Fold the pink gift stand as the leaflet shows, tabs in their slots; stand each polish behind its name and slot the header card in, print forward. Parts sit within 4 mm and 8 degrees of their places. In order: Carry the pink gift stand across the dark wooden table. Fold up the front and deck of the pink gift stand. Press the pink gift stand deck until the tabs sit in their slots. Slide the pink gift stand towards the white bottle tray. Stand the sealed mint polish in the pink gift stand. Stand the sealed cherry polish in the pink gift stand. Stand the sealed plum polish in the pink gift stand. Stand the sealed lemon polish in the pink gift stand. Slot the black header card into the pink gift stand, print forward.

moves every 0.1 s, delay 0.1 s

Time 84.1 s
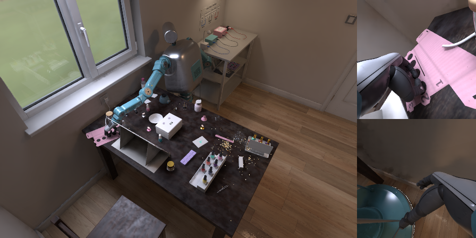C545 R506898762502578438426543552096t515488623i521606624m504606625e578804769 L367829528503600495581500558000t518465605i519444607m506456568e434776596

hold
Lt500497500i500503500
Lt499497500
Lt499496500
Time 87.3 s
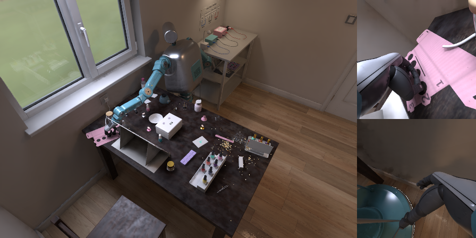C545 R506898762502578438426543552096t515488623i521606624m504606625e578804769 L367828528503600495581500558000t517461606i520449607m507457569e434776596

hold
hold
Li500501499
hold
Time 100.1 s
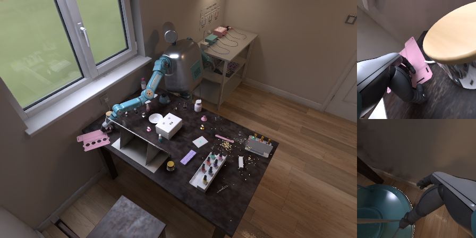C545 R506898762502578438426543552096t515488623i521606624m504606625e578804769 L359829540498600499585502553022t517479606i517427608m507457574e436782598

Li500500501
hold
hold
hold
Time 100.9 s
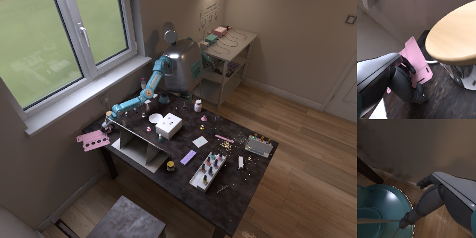C545 R506898762502578438426543552096t515488623i521606624m504606625e578804769 L359829538499600498585502553021t517479606i517429607m507457574e434781598

L497502492499498499500
L497501493i499498501
L498499496500501502500i499497501
L500498498500503504500
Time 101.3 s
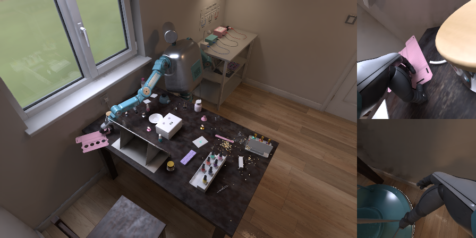C545 R506898762502578438426543552096t515488623i521606624m504606625e578804769 L358829535499600497584502555021t516479606i517429607m507457574e430776599

L500497499497503507500i499498501
L500496499494503510500i500501500
L501496499494503511500i500501500
L501497499494503511500
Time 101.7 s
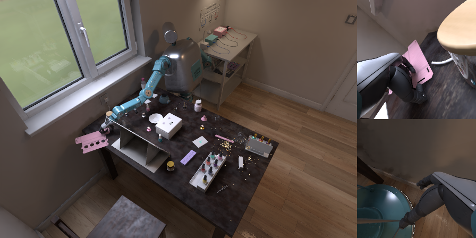C545 R506898762502578438426543552096t515488623i521606624m504606625e578804769 L357828534489599493585513551022t516479606i516426608m507457574e435781598

L500498500496502507500
hold
hold
hold
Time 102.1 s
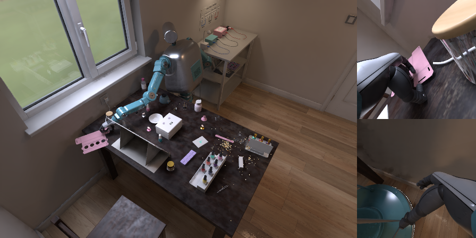C545 R506898762502578438426543552096t515488623i521606624m504606625e578804769 L357827534479597488585524547022t516479606i516427608m507457574e440787599

hold
hold
hold
hold
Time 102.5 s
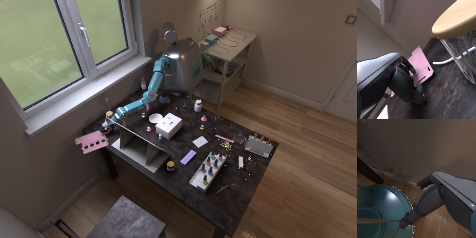C545 R506898762502578438426543552096t515488623i521606624m504606625e578804769 L357827534479597488585524547022t516479606i516427608m507457574e440787599

hold
hold
hold
hold
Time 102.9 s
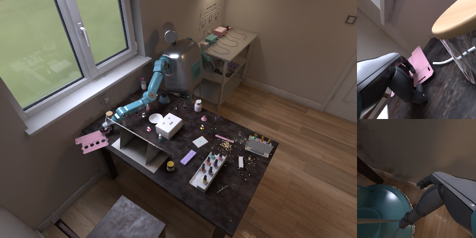C545 R506898762502578438426543552096t515488623i521606624m504606625e578804769 L357827534479597488585524547022t516479606i516427608m507457574e440787599

hold
hold
hold
hold
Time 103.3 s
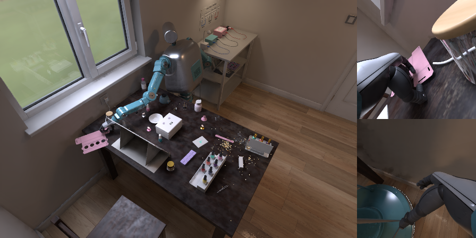C545 R506898762502578438426543552096t515488623i521606624m504606625e578804769 L357827534479597488585524547022t516479606i516427608m507457574e440787599

L503500501
L506500502499501501500
L505500502499501502500
L502500501499500502500
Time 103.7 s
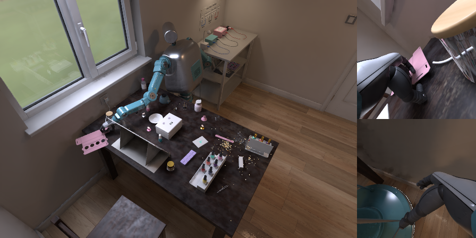C545 R506898762502578438426543552096t515488623i521606624m504606625e578804769 L358827534478597488585525547022t516479606i516427608m507457574e442788599

L497500499
L494500497
L492500496
L492500496
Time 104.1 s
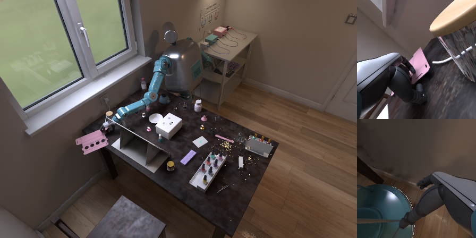C545 R506898762502578438426543552096t515488623i521606624m504606625e578804769 L357827534477596487584527546022t516479606i516427608m507457574e441788599

L493500496500501500500
L493499496
hold
hold
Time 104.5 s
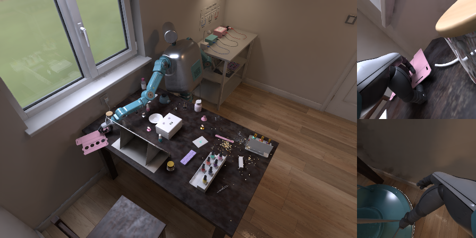C545 R506898762502578438426543552096t515488623i521606624m504606625e578804769 L354827532476596487585527546022t516479606i516427608m507457574e436784599

hold
hold
hold
hold
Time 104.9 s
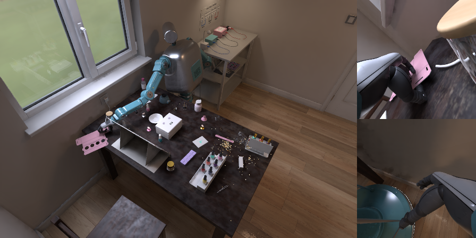C545 R506898762502578438426543552096t515488623i521606624m504606625e578804769 L354827532476596487585527546022t516479606i516427608m507457574e436784599

hold
hold
hold
hold
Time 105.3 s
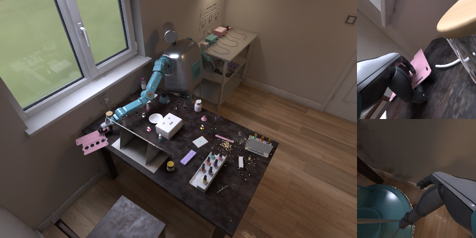C545 R506898762502578438426543552096t515488623i521606624m504606625e578804769 L354827532476596487585527546022t516479606i516427608m507457574e436784599

hold
hold
L499500500
hold
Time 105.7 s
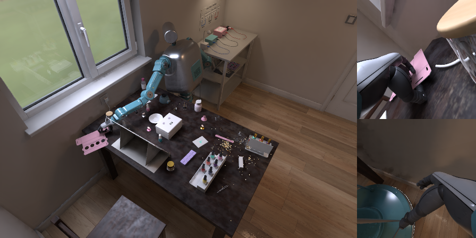C545 R506898762502578438426543552096t515488623i521606624m504606625e578804769 L354827532477596487585527546022t516479606i516427608m507457574e436784599

hold
hold
Lt500497500i500503500
Lt501495500i501505500
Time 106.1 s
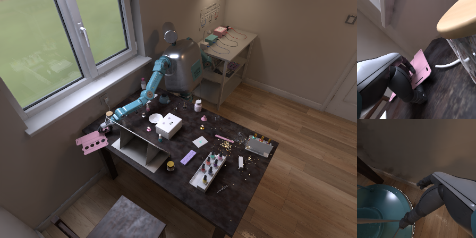C545 R506898762502578438426543552096t515488623i521606624m504606625e578804769 L354827532477596487585527546022t516479606i516427608m507457574e436784599

Li501505500
Li501505500
Li500505500
Lt500498500i500505500
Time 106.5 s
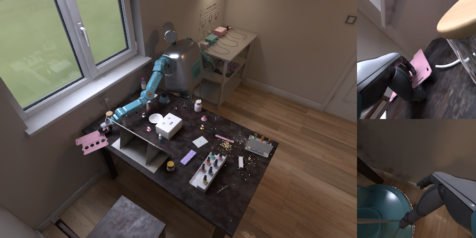C545 R506898762502578438426543552096t515488623i521606624m504606625e578804769 L354827532476596487585527546015t517475606i517432608m507457574e436784599

Lt500498500i501505500
Lt500501500i501505500
Li501505500
Li500505500
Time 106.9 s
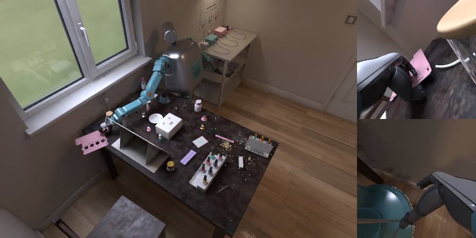C545 R506898762502578438426543552096t515488623i521606624m504606625e578804769 L354827532476596487585527546011t517473607i518438608m507457574e436784599

Li500505500
Li501505500
Li501505500
Lt500497499i501502498
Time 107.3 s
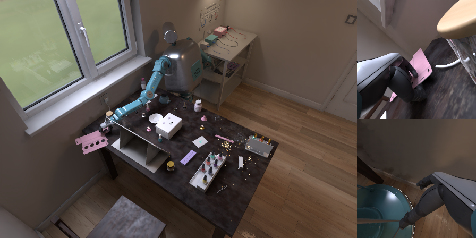C545 R506898762502578438426543552096t515488623i521606624m504606625e578804769 L354827532476596487585527546010t517475607i518443608m507457574e436784599

Lt500491497i501506495m500500497
Lt501486495i502510493
Lt501487495i502510494m500500497
Lt501489496i502510496m500500497
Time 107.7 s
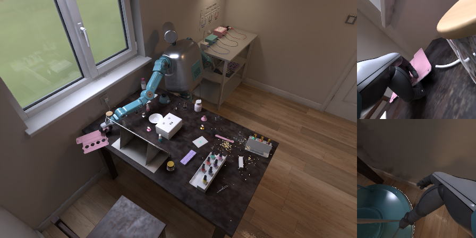C545 R506898762502578438426543552096t515488623i521606624m504606625e578804769 L354827532476596487585527546001t518468605i520449605m507457572e436784599

Lt501490497i501509497m500500497
L501500500i502510496m500500497
L502500501t501488495i502511494m500500497
L503500501t501486493i502512492m500500497
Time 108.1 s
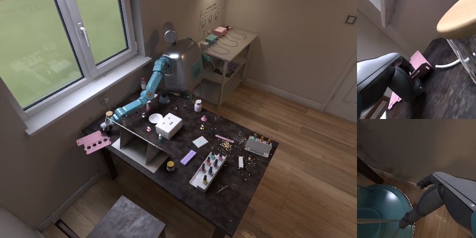C545 R506898762502578438426543552096t515488623i521606624m504606625e578804769 L354827532476596487585527546000t518465605i520452606m507456569e436784599

L502500501m500500497
L502499501m500500497
L502499501
L502498501
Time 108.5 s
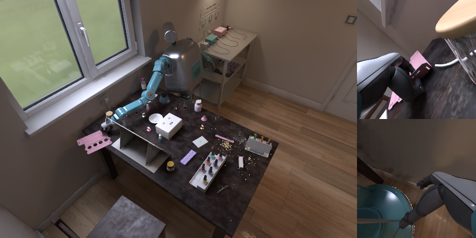C545 R506898762502578438426543552096t515488623i521606624m504606625e578804769 L355827533477596487585527546000t518465606i520452607m507456566e438785599

L502498501m500500497
L502499501
hold
hold
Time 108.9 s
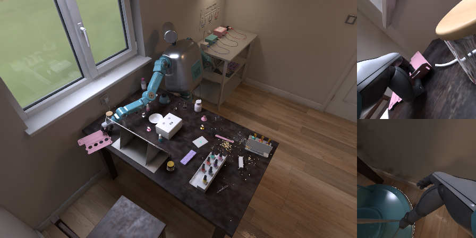C545 R506898762502578438426543552096t515488623i521606624m504606625e578804769 L356826533476596487585527546000t518465606i520452607m507455565e439786599

hold
hold
hold
hold
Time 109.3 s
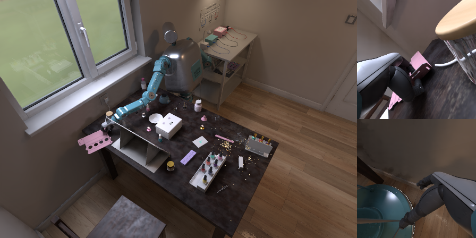C545 R506898762502578438426543552096t515488623i521606624m504606625e578804769 L356826533476596487585527546000t518465606i520452607m507455564e439786599

hold
hold
hold
hold
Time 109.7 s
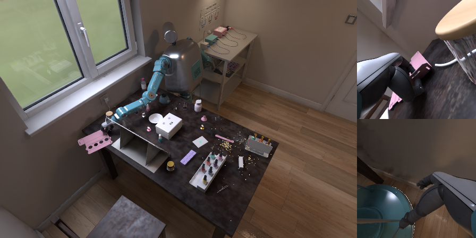C545 R506898762502578438426543552096t515488623i521606624m504606625e578804769 L356826533476596487585527546000t518465606i520452607m507455564e439786599

Lt502485492m500500498
hold
hold
hold
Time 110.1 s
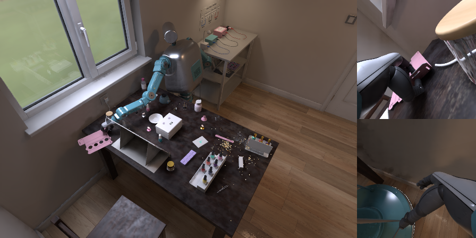C545 R506898762502578438426543552096t515488623i521606624m504606625e578804769 L356826533476596487585527546000t518465606i520452607m507454564e439786599

hold
hold
hold
L500495502
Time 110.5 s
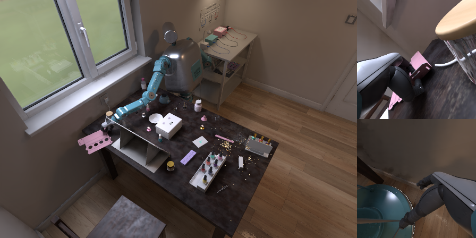C545 R506898762502578438426543552096t515488623i521606624m504606625e578804769 L356826533476596487585527546000t518465606i520452607m507454564e439786599

L501491505
L501488506
L500488506
L500487506
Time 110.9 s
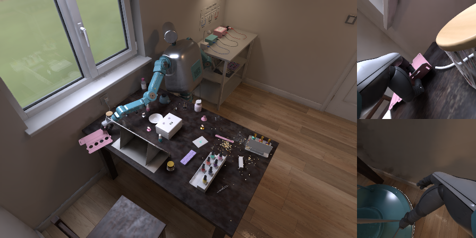C545 R506898762502578438426543552096t515488623i521606624m504606625e578804769 L356823535476596487585527546000t518465606i520452607m507454564e441787599

L501486508e509499497
L501484510t502485491i502511492
L502484511
L501484511
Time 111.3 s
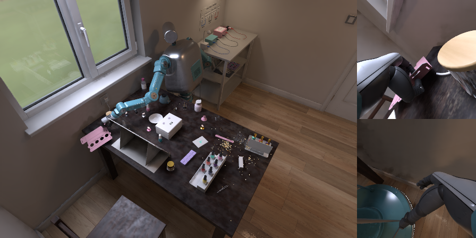C545 R506898762502578438426543552096t515488623i521606624m504606625e578804769 L356817538477596487585527546000t518465606i520452607m507454564e445787598

L501484511
L502484511
L502485510
L501490506
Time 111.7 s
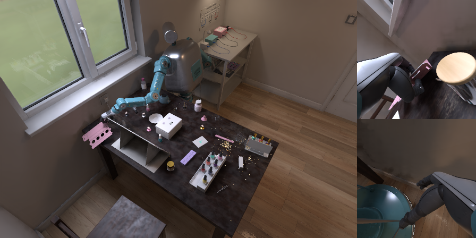C545 R506898762502578438426543552096t515488623i521606624m504606625e578804769 L357810543476596487585527546000t518465606i520452607m507454564e447788597

hold
hold
hold
hold
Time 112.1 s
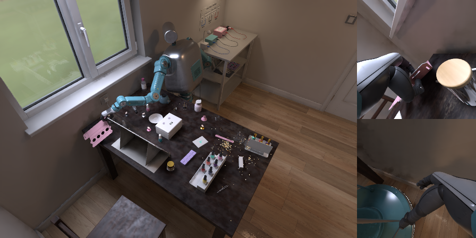C545 R506898762502578438426543552096t515488623i521606624m504606625e578804769 L357807544476596487585527546000t518465606i520452607m507454564e448788597

hold
hold
hold
Li502511493
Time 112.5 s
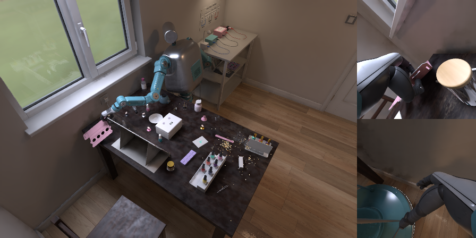C545 R506898762502578438426543552096t515488623i521606624m504606625e578804769 L357807544476596487585527546000t518465606i520452607m507454564e448788597

hold
hold
hold
hold
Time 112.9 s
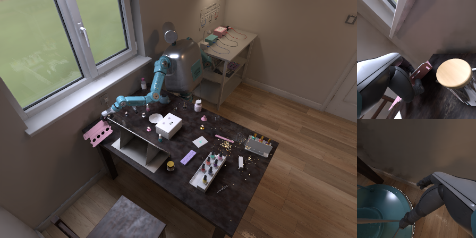C545 R506898762502578438426543552096t515488623i521606624m504606625e578804769 L357807544476596487585527546000t518465606i520452607m507454564e448788597

hold
hold
hold
hold
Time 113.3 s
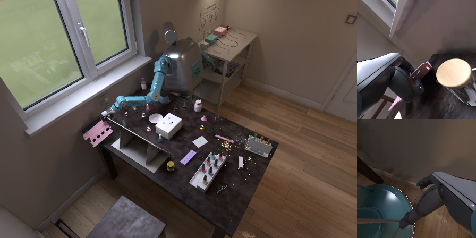C545 R506898762502578438426543552096t515488623i521606624m504606625e578804769 L357807544476596487585527546000t518465606i520452607m507454564e448788597

L501486503498497504500
L502473506495494508500
L504467507494493509500
L504466506494494509500
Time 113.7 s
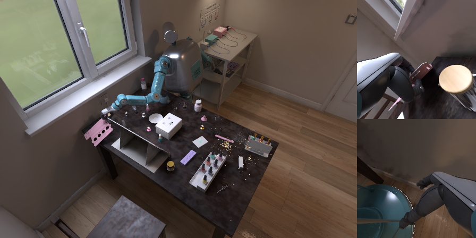C545 R506898762502578438426543552096t515488623i521606624m504606625e578804769 L358802546472594483581533548000t518465606i520452607m507454564e450789598

L505464507494494509500
L507462508494494509500
L509461509494495508500
L511460510494495507500t503484490i502510493
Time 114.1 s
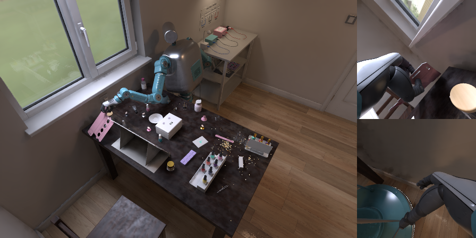C545 R506898762502578438426543552096t515488623i521606624m504606625e578804769 L360786548461588472571548552000t518465606i520452607m507454564e452792599

L512459511494496507500
L513459510494496507500
L513459510494496506500
L512459510495496506500e498493495
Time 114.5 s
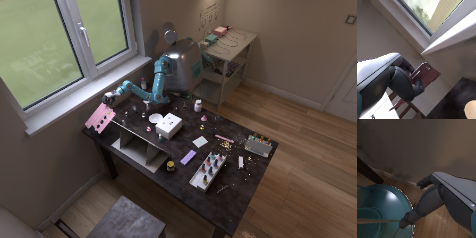C545 R506898762502578438426543552096t515488623i521606624m504606625e578804769 L365768552454580461562560551000t519465606i520452607m507454564e452793600

L512459510495496507500
L512462510494496506500
L507476507496497504500
L502491502
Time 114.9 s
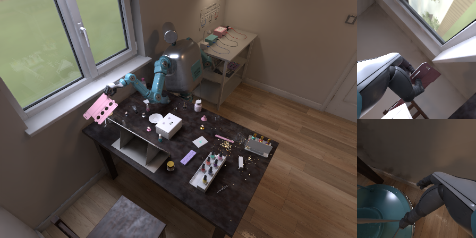C545 R506898762502578438426543552096t515488623i521606624m504606625e578804769 L370750556450572452552569549000t519465606i520452607m507454564e451790598

hold
hold
hold
hold
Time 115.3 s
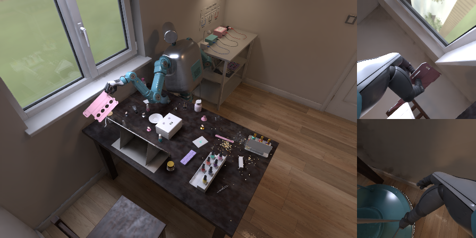C545 R506898762502578438426543552096t515488623i521606624m504606625e578804769 L370748557449571451551571549000t519465606i520452607m507454564e450789598

R500499500 L500499500
R499494500e501495502 L501494500e494499503
R499487501e502489504 L502487499e489495506
R499480501500500501500e503483503 L502480499500500501500e487489506
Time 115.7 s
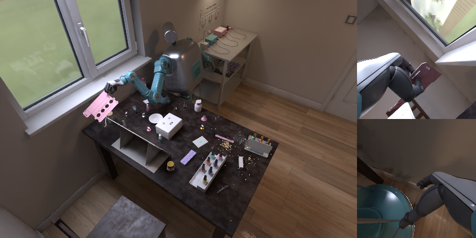C545 R506897762502578438426543552096t515488623i521606624m504606625e578803769 L370747557449571451551571549000t519465606i520452607m507454564e449789598

R500475500e505480502 L501475499e486483505
R500475499e505480502 L500475500e488481504
R500477500e504481502 L500477500e491480503
R500479500e503482501 L500479500e494481503
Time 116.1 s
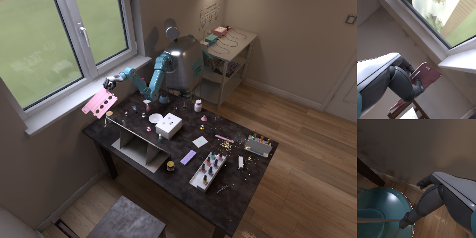C545 R506887762501579438426542552096t515488623i521606624m504606625e580795770 L371737556449570451550571549000t519465606i520452607m507454564e443783600

R500480500e502482501 L500480500e495481503
R500480500e502482501 L500480500e494481504
R500479500e502482501 L499480501e494481504
R500480500e502482501 L499480501i502510494e494481504
